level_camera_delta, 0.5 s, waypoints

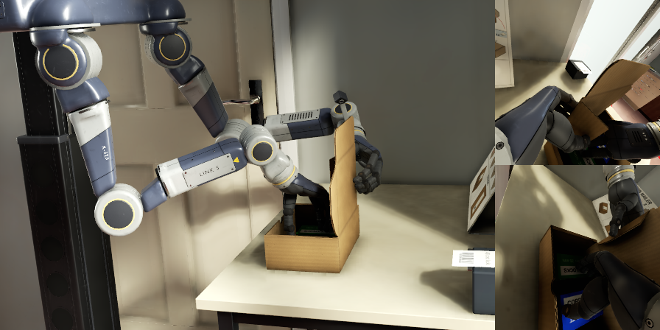R 97 449 1368, 5 100 -5, 81 -1 59, 74, tips 15 3 124, 21 92 126, 4 91 125, -12 91 122, -27 91 108. L 199 354 1411, -54 50 -68, -80 -8 59, 40, tips 13 -11 124, 21 -65 126, 4 -66 126, -12 -67 122, -28 -69 109. Base. Camera 498, -2 21 98, 100 7 0

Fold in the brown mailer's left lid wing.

R498511499500500501485t502507500i500499500m500500500l500502499 L503499495504496506487t502490499i500508499m500507499r500512500l500512500 B500500500
